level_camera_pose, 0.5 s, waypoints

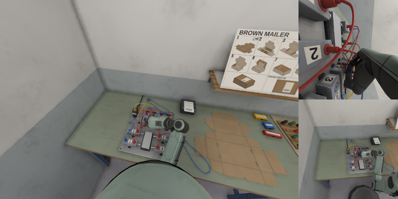R 20 684 445, -16 65 74, -99 -8 -15, 0, tips 20 42 129, 25 67 132, 8 54 77, -14 52 68. Base. Head 7 46. Camera 755, 0 72 70, 100 0 0
R505671361484565574401492485000t500500500i500500500m500500500r500500500 B500500500 E500500

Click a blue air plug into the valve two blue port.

R505672361484565574401492485000t505524485i505476482
